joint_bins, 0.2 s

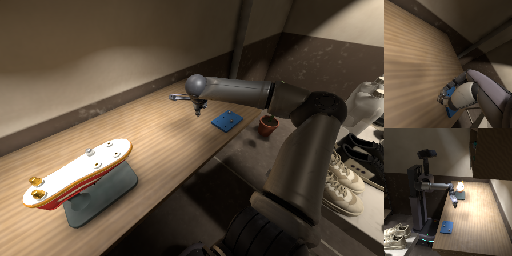R joints 154 63 29 106 76 78 -95, 495 -361 123, 0 -1 -100, 62 -78 1, 5, tips 12 26 104, 13 51 106, 5 38 53, -8 36 47. Torso joints 653. Base. Head -36 44. Camera 116 -50 510, 58 -42 -70, -59 -81 0

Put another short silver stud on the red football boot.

128 116 141 137 140 123 121 0 128 128 128 128 128 128 128 128 128 128 128 128 128 128 128 128 128 128
